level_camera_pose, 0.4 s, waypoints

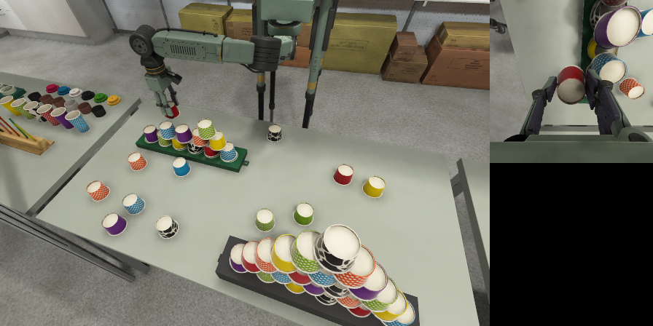R -321 551 726, 1 100 0, -34 0 -94, 51. Base. Camera 1517, -5 78 62, 100 7 0
R420638432501600500466500406051 B500500500

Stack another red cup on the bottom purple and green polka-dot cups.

R404640420500600499466499406050
